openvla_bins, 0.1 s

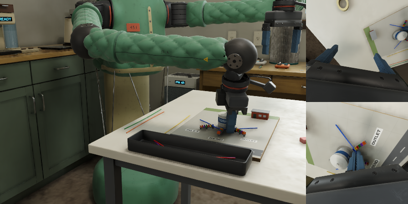R 215 71 833, 2 89 47, -3 47 -88, 2. L 415 -170 977, 1 97 26, -93 10 -35, 110. Camera 1048, -1 -97 -25

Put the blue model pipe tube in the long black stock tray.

128 127 128 128 128 128 7 128 128 128 128 128 128 255
